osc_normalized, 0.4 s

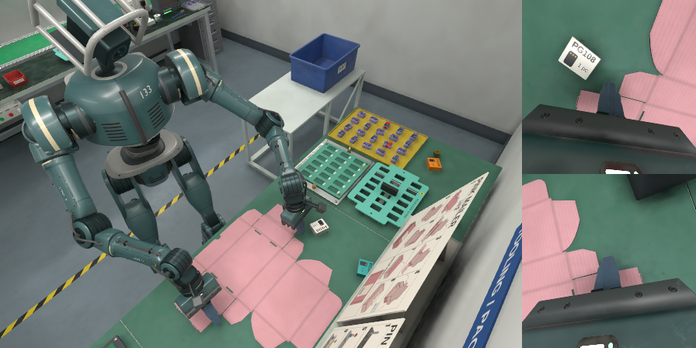R 643 -59 834, 53 10 -84, 19 -98 1, 0. L 550 311 829, 19 6 -98, 32 -95 0, 0. Base. Camera 991 -72 1755, -58 33 -74, 55 84 -6

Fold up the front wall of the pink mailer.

[-0.004, -0.003, -0.074, 0.000, 0.000, 0.000, 1.00, 0.001, 0.001, -0.077, 0.000, 0.000, 0.000, 1.00, 0.000, 0.000, 0.000]
